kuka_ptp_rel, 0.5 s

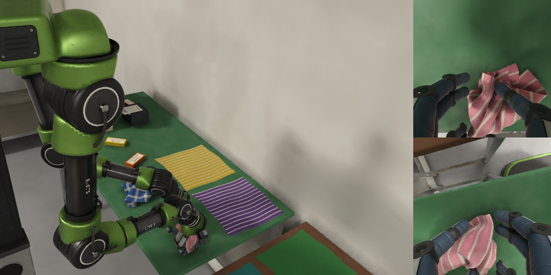R joints -12 -12 92 -14 -41 -152, 435 -157 39, 1 7 -100, -99 13 0, 36, tips 0 -27 145, 12 26 146, -12 26 147. L joints -39 3 76 -25 -45 -135, 450 -49 39, -1 -6 -100, 99 -13 0, 36, tips 0 27 146, 12 -25 146, -12 -26 146. Torso joints 842. Base. Camera -145 -892 1071, 54 66 -52, 80 -59 9

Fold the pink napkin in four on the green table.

R: PTP_REL {A1 -0.11, A2 -0.16, A3 0.54, A4 0.01, A5 -0.40, A6 0.02}
R: GRIP(36.4)
L: PTP_REL {A1 -0.05, A2 -0.10, A3 0.54, A4 0.15, A5 -0.43, A6 -0.20}
L: GRIP(36.3)
